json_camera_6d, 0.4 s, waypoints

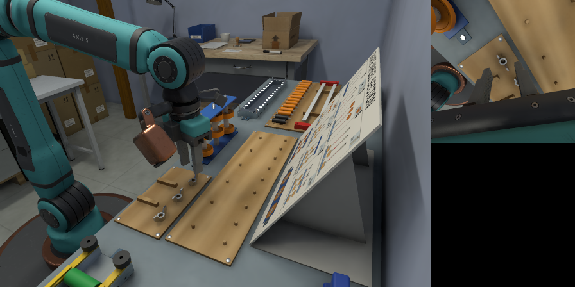R -55 45 618, 7 87 49, 67 33 -67, 38. Camera 397, -6 -87 -49
{"arm": {"position": [-0.055, 0.045, 0.618], "rotation": [0.744, -0.373, 0.555, 0.665, 0.328, -0.671], "gripper": 0.038}}

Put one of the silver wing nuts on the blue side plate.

{"arm": {"position": [-0.054, 0.069, 0.632], "rotation": [0.766, -0.361, 0.532, 0.639, 0.341, -0.690], "gripper": 0.031}}
